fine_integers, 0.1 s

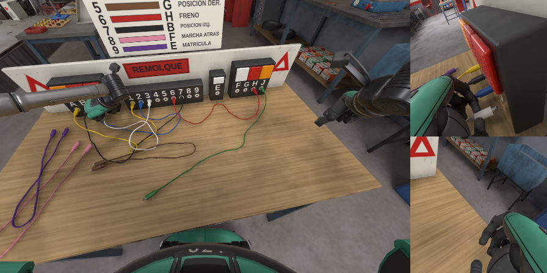R 437 -345 138, 20 16 -97, 64 -77 0, 13, tips 17 27 106, 18 67 108, 6 43 74, -10 40 66, -22 39 60. L 570 405 32, 32 18 -93, 17 -98 -13, 1, tips 18 -35 106, 19 -56 108, 7 -46 62, -10 -44 56, -22 -42 50. Base. Head 0 46. Camera 128 0 451, 61 0 -79, 0 -100 0
43670,-34496,13805,-28500,-10330,-3762,1279,1672,2719,10612,1756,6694,10776,582,4301,7390,-963,4004,6597,-2162,3892,5984,56971,40498,3187,-29316,-2181,-5119,115,1799,-3488,10563,1937,-5638,10781,663,-4568,6229,-1011,-4352,5571,-2245,-4198,5022,0,0,0,1,7985

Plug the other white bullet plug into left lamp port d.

43684,-34493,13811,-28514,-10313,-3752,1310,1614,2716,10614,1752,6700,10770,577,4305,7405,-967,4005,6601,-2147,3893,5996,57512,40586,3133,-29308,-2177,-5144,0,1925,-4440,10064,1988,-4711,10255,665,-4566,6238,-1018,-4357,5579,-2210,-4197,5023,15,8,4,5,7982
